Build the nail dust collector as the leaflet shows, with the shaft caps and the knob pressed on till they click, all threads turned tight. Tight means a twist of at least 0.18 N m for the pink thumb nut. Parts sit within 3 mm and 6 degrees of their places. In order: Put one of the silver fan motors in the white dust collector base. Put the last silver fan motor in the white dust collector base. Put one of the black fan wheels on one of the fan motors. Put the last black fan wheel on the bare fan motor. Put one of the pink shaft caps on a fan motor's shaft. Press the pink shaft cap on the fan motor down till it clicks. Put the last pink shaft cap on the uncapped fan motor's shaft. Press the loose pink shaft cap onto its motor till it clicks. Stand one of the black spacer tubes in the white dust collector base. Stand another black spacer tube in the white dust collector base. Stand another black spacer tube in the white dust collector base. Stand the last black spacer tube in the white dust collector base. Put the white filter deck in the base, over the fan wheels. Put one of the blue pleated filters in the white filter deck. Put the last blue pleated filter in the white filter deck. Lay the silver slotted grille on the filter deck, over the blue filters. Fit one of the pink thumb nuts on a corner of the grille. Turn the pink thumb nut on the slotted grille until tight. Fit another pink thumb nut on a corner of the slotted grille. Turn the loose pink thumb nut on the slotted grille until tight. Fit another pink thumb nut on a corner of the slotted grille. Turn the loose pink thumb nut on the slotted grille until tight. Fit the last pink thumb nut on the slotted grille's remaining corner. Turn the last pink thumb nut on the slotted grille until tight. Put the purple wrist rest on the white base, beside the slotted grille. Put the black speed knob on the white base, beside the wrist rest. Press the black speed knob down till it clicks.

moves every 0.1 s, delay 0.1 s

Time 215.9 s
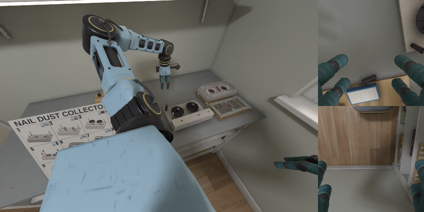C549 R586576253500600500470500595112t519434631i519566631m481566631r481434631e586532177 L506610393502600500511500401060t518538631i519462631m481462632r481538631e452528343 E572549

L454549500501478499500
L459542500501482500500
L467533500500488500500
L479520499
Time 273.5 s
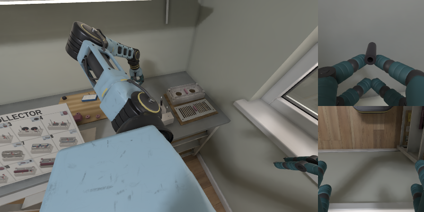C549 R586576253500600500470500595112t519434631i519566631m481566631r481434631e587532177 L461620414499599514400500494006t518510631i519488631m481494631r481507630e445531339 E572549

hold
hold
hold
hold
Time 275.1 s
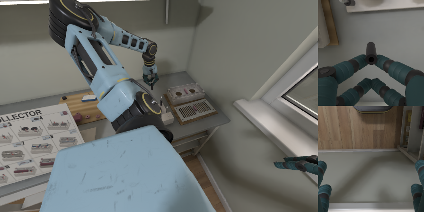C549 R586576253500600500470500595112t519434631i519566631m481566631r481434631e586532177 L488604393499599511404503471004t518510631i519490631m481495630r481507630e445518332 E572549

L541485448497487497500i500514494e502487490
L537491444497487497500e493499493
L532499441498488497500e487509496
L527506442498490497500e485516500
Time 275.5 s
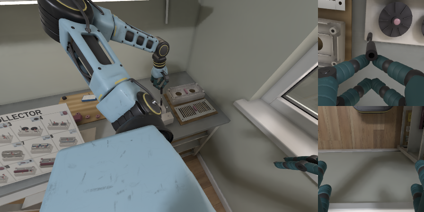C549 R586576253500600500470500595112t519434631i519566631m481566631r481434631e586532177 L503600374501600509411505455000t518506629i519494629m481495630r481506630e445514328 E572549

L519512452498493498500r500487494e490514503
L512515465499496498500t500499502i500500502m500501501r500498501
L506512479
Lt500498501i500501502
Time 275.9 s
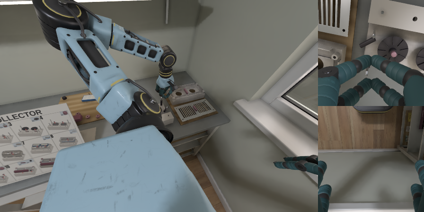C549 R586576253500600500470500595112t519434631i519566631m481566631r481434631e586532177 L508604362502600508414506450000t518507631i519493630m481494631r481507631e443517329 E572549

Lt500497499i500504499m500505498r500495498
Lt500494497i500509496m500510495r500490495
Lt500496498i500506497m500507497r500493497
Lm500507497r500493497
hold
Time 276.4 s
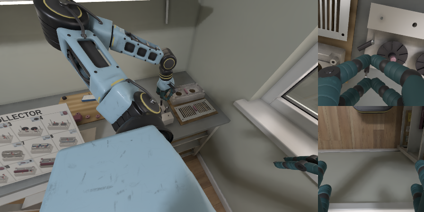C549 R586576253500600500470500595112t519434631i519566631m481566631r481434631e586532177 L508605360503600507414506449000t518506631i519493631m481494632r481506631e443517329 E572549

L505503502500507500500t500499499i500503498m500503498r500496498
L513509506500516501500t500506499i500495499m500495499r500504499
L521517511500528502500t500512500i500489500m500488500r500512500
L526524514500536502500t500513500i500488500m500487500r500513500
L523532515500542502500
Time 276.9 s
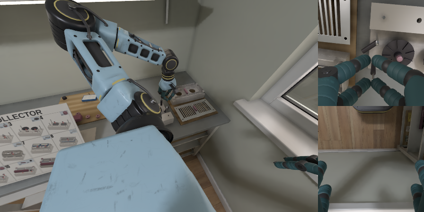C549 R586576253500600500470500595112t519434631i519566631m481566631r481434631e586532177 L513608363502600506405504468009t518513631i519488631m481488631r481512631e447522337 E572549

L518537513500545502500t500504500
L508541512500546502500m500498500r500502500
L498542511501545502500
L492538510502539502500
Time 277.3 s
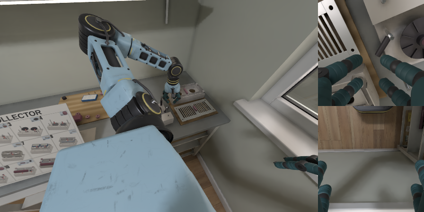C549 R586576253500600500470500595112t519434631i519566631m481566631r481434631e586532177 L518621368503600504402502518022t518519631i519481631m481481631r481519631e453530345 E572549

L489531509502530501500
L491521506501518501500
L493511503501509500500
hold
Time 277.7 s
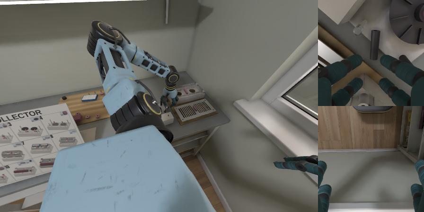C549 R586576253500600500470500595112t519434631i519566631m481566631r481434631e586532177 L516630371503600504412500547022t518519631i519481631m481481631r481519631e455532346 E572549

hold
hold
L500504499
L500509499
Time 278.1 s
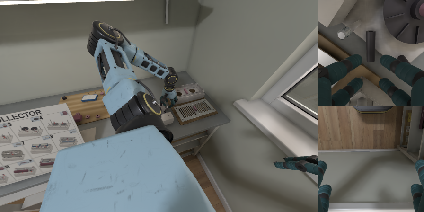C549 R586576253500600500470500595112t519434631i519566631m481566631r481434631e586532177 L515632371503600505413500550022t518519631i519481631m481481631r481519631e455532347 E572549

L500514499
L500515499
L499514499
L499511498
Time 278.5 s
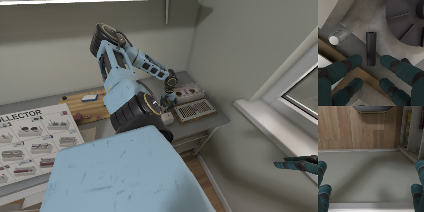C549 R586576253500600500470500595112t519434631i519566631m481566631r481434631e586532177 L515636371503600505413500549022t518519631i519481631m481481631r481519631e456534348 E572549

L499507498
hold
hold
Lt500496501i500504501m500506500r500495500
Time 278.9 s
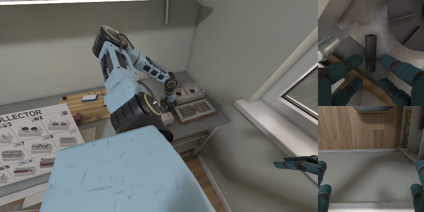C549 R586576253500600500470500595112t519434631i519566631m481566631r481434631e586532177 L515638371503600505413500549022t518519631i519481631m481481631r481519631e457535349 E572549

L500501499
Lt500496500i500505500r500495500
Lt500494500i500506500m500506500r500494500
Lt500494500i500506500m500506500r500495500
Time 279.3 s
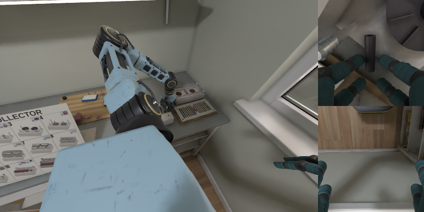C549 R586576253500600500470500595112t519434631i519566631m481566631r481434631e586532177 L515638371502600505413499550016t518517631i519485631m481486631r481515631e457535349 E572549

Li500506500m500506500r500495500
Lt500499500i500501500m500506500r500494500
Lm500506500r500494500
Lr500494500
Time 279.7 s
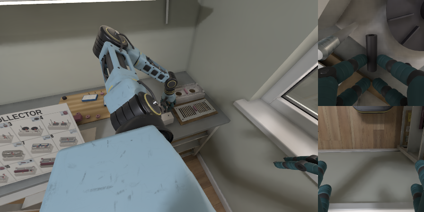C549 R586576253500600500470500595112t519434631i519566631m481566631r481434631e586532177 L515638371502600505413499550011t518515632i519488632m481493631r481509631e457535349 E572549

Lt500495498i500507497m500504498r500497498
Lt500492497i500512495m500508495r500492495
Lt500491497i500513495m500510494r500491495
Lm500509495
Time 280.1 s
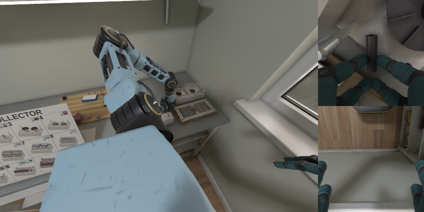C549 R586576253500600500470500595112t519434631i519566631m481566631r481434631e586532177 L515638371502600505413500550008t518514631i519489631m481495631r481507631e457535349 E572549

Lr500492496
hold
hold
L500486498
L500471499500501500500t500493498i500511496m500507497r500493497
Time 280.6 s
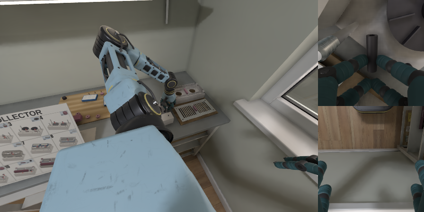C549 R586576253500600500470500595112t519434631i519566631m481566631r481434631e586532177 L515638371502600505413500550008t518513631i519489631m481495630r481507630e457535349 E572549

L499453500500507500500
L497443501500514500500i500511496
L494439504500520500500t500494498
L490440509500523500500
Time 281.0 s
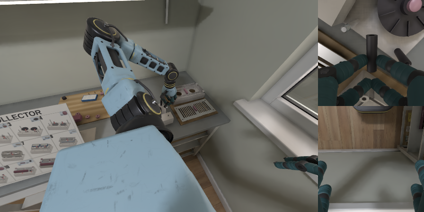C549 R586576253500600500470500595112t519434631i519566631m481566631r481434631e586532177 L515624371503600505418500557008t518513631i519489632m481495631r481507630e453530345 E572549

L484448517500523500500
L477458524499522500500
L470476532499522500500
L463493536500522500500
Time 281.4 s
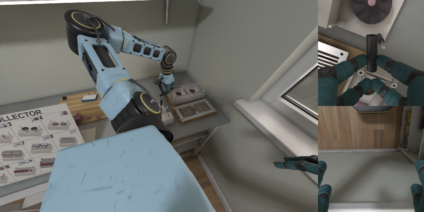C549 R586576253500600500470500595112t519434631i519566631m481566631r481434631e586532177 L509607378504600504435500576008t518513631i519489632m481495631r481507630e447525338 E572549

L459510537500523500500
L456522535501524501500
L454529530501524501500
L452533524501524501500
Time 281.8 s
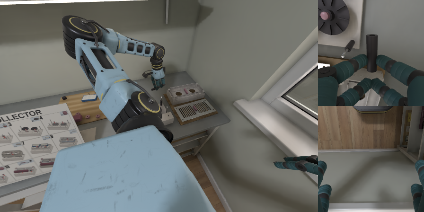C549 R586576253500600500470500595112t519434631i519566631m481566631r481434631e586532177 L497611390505600502458501591008t518513631i519489632m481495631r481507630e444527337 E572549

L451536517501524500500
L451538511501524500500
L454541506501522501500
L460543504501520501500
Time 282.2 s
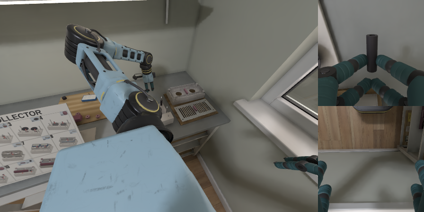C549 R586576253500600500470500595112t519434631i519566631m481566631r481434631e586532177 L481623396506600500484501599008t518513631i519489632m481495631r481507630e442532338 E572549

L471540502501514501500
L482533501
L491520500
L496510499
